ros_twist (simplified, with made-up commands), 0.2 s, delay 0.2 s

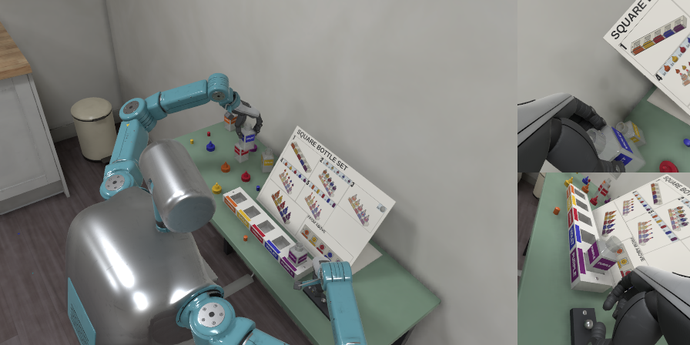R 459 -210 42, 0 0 -100, 64 77 0, 11, tips 18 28 106, 17 65 108, 6 43 74. L 584 319 196, 0 1 -100, -99 15 0, 37, tips 15 -21 124, 21 -73 125, 4 -73 125. Base. Camera -148 -657 1092, 47 58 -66, 81 -59 6

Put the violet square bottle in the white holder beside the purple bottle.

right_twist: {linear: {x: 0.000, y: 0.000, z: 0.000}, angular: {x: 0.00, y: 0.00, z: 0.00}}
right_gripper: {position: 0.011}
right_thumb: {thumb_x: 0.000, thumb_y: 0.000, thumb_z: 0.000}
right_index: {index_x: 0.000, index_y: 0.000, index_z: 0.000}
right_middle: {middle_x: 0.000, middle_y: 0.000, middle_z: 0.000}
left_twist: {linear: {x: -0.070, y: -0.222, z: 0.006}, angular: {x: -0.01, y: 0.01, z: 0.08}}
left_gripper: {position: 0.022}
left_thumb: {thumb_x: 0.000, thumb_y: 0.000, thumb_z: 0.000}
left_index: {index_x: 0.000, index_y: 0.000, index_z: 0.000}
left_middle: {middle_x: 0.000, middle_y: 0.000, middle_z: 0.000}
cmd_vel: {linear: {x: 0.000, y: 0.000}, angular: {z: 0.00}}
